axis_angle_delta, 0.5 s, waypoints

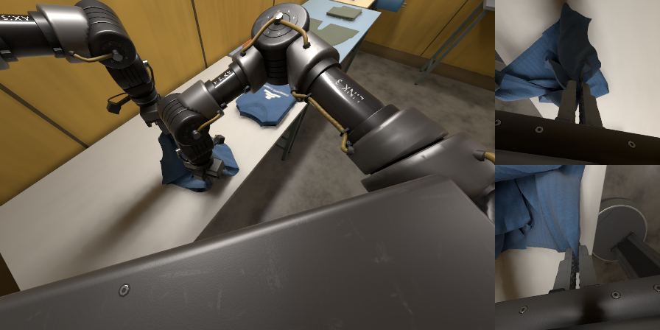R 390 42 962, 0 0 -100, -55 -84 0, 6. L 567 153 1061, 0 0 -100, 100 7 0, 7. Base. Head -15 60. Camera 115 -17 1494, 48 -13 -87, -26 -97 0

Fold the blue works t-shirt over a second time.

right position: 0.2 -2.8 6.8; rotation: -0.02 0.00 1.00 15.8; gripper: 0.7
left position: -1.1 1.4 4.3; rotation: 0.08 0.15 -0.99 1.7; gripper: 0.7
base: 0.0 0.0 0.0
